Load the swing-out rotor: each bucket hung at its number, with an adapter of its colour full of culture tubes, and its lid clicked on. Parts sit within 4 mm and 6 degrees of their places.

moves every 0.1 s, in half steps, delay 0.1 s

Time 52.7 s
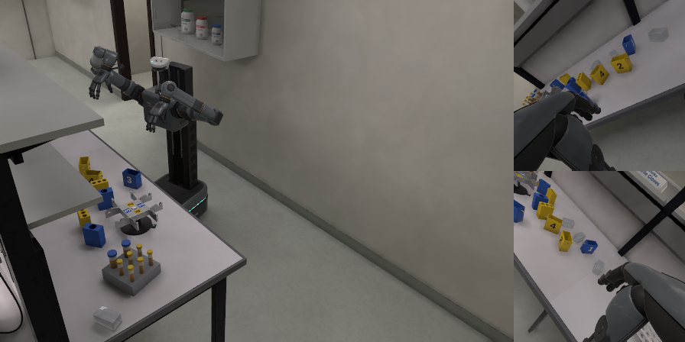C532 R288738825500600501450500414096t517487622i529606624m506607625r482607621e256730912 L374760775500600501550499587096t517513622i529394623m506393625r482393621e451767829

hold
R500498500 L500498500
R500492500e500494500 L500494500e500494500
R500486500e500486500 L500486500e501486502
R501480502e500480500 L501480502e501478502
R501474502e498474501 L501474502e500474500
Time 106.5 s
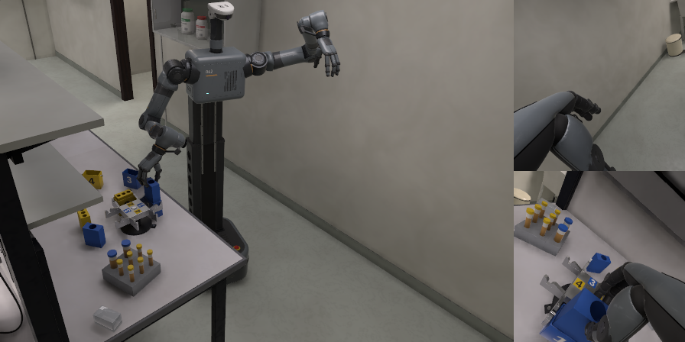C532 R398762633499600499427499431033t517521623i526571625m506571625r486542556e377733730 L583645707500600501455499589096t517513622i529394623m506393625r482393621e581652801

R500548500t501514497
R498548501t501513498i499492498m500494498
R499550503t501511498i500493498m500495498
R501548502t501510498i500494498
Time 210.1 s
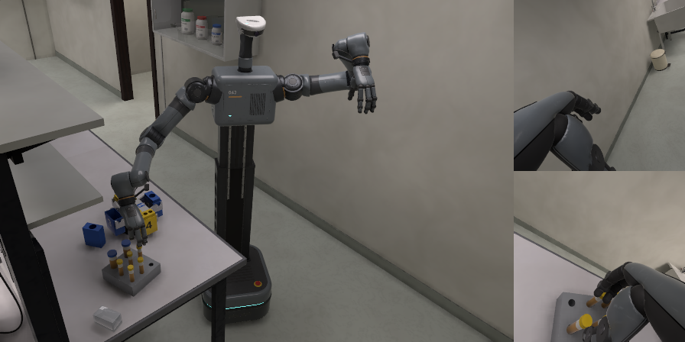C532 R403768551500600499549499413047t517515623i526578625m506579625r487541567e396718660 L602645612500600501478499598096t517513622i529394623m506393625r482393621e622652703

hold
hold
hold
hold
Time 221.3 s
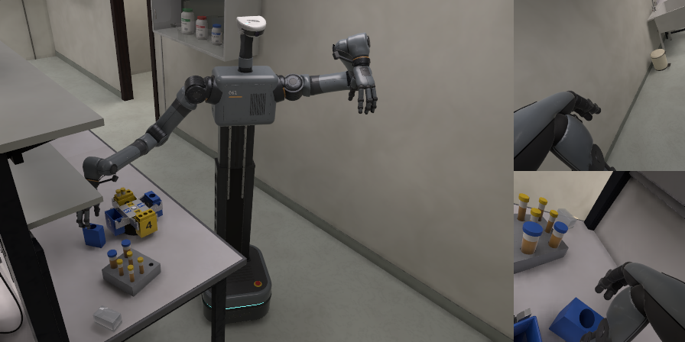C532 R347775583500600500478500402064t516506623i527587625m506587625r487540567e397726682 L602645611500600501478499598096t517513622i529394623m506393625r482393621e622652703

hold
R500502500500502500500
R500500500
R500506500t500507500i500495500m500494500
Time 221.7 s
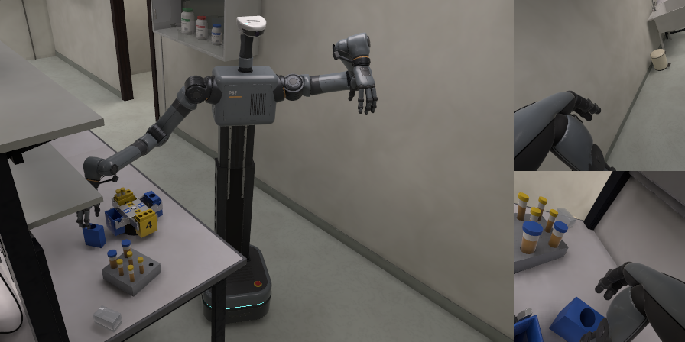C532 R347775583500600500477500403064t516506623i527587625m506587625r487540567e397726682 L603645611500600501478499598096t517513622i529394623m506393625r482393621e622652703

R496520499t500512500i499489500m500489500
R496532499501500502500t500513500i499489500m500488500
R497538499t500511500i499488500m500488500
R500534500t501508500i499494500m500495500
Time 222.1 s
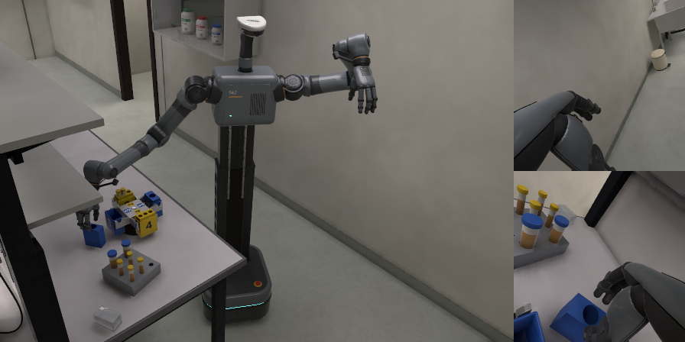C532 R346781583499600500477500403037t516520623i526574625m506573625r487540567e398727681 L603645611500600501478499598096t517513622i529394623m506393625r482393621e622652703

R502524499t500502500i499494500m500495500
R503516501t501503499i500497499m500497499
Rt502515496i499492498m500492497r500501498
Rt503526493i499488497m500488496r500500497
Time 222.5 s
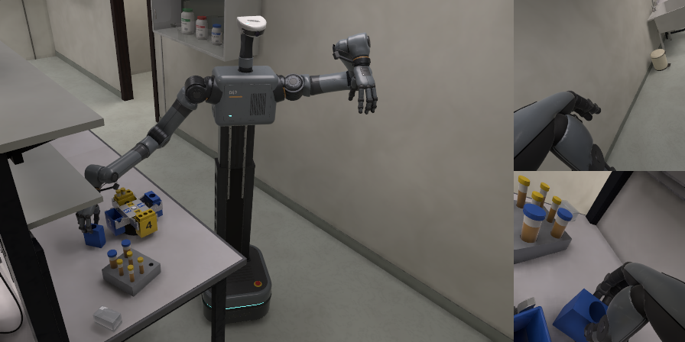C532 R346784582499600500477499403034t516521623i526571625m506571624r487540566e399727680 L603645611500600501478499598096t517513622i529394623m506393625r482393621e622652703

Rt503527493i499488497m500488496r500500497
Ri499486497m500487496r500500497
Ri499487497r500500497
Rt502524493r500500497
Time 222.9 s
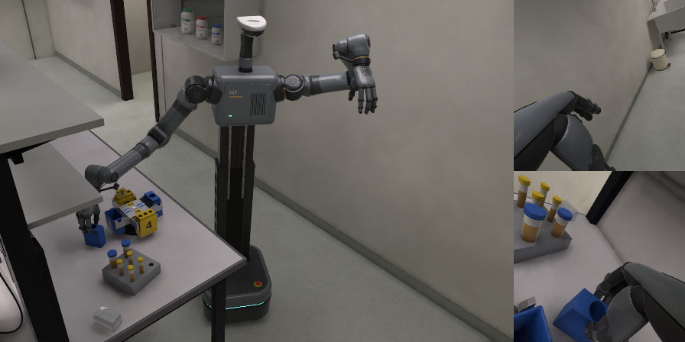C532 R346784582499600500477499403032t516522623i526570625m506570624r487540562e399727680 L603645612500600501478499598096t517513622i529394623m506393625r482393621e622652703

R500506500t502522494i499489497m500489496r500500497
Rt502521495m500490497
Rt502519496i499490498r500501497
R500496500i499491498
